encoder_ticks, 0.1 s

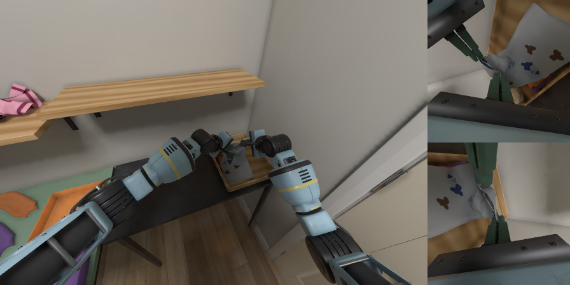R joints 56 10 -18 88 18 -64 -87, 690 -161 140, 76 24 -60, 58 17 80, 3. L joints 80 5 -60 66 46 -46 -100, 670 -79 129, 53 -56 -63, -25 61 -75, 3. Torso joints 439. Base. Head 0 42. Camera 179 0 598, 74 0 -67, 0 -100 0
2687,2160,1839,3047,2258,1324,1057,3,2956,2108,1362,2798,2574,1525,911,3,439,0,0,2048,2049,2526

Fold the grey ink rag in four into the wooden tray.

2668,2167,1836,3066,2257,1310,1063,4,2937,2108,1364,2818,2545,1508,964,4,439,0,0,2048,2049,2526
